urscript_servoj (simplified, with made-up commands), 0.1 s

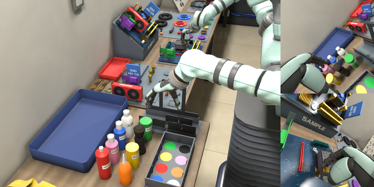R joints 112 90 -113 118 79 -78 125, 526 -383 63, 0 1 -100, 76 -65 -1, 10, tips 12 28 104, 20 48 105, 5 52 105. L joints 70 128 -47 123 -90 66 -173, 424 407 234, -6 0 -100, -100 -1 6, 81, tips 13 10 103, 18 -89 104, 3 -90 105. Torso joints 159. Base. Camera 216 1151 841, 30 -76 -58, -94 -34 -4
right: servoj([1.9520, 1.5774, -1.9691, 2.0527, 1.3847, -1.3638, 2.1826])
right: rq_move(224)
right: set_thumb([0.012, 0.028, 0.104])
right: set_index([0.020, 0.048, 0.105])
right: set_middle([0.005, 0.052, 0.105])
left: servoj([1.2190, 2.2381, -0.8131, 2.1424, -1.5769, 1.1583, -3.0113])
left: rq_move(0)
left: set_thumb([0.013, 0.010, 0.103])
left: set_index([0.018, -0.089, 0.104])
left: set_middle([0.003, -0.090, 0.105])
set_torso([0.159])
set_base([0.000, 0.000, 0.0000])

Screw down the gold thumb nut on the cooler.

right: servoj([2.0191, 1.4084, -2.0323, 1.9385, 1.6947, -1.6741, 2.6901])
right: rq_move(255)
right: set_thumb([0.015, 0.043, 0.099])
right: set_index([0.018, 0.042, 0.102])
right: set_middle([0.005, 0.045, 0.102])
left: servoj([1.2190, 2.2383, -0.8150, 2.1432, -1.5762, 1.1563, -3.0109])
set_base([0.000, 0.000, -0.0002])
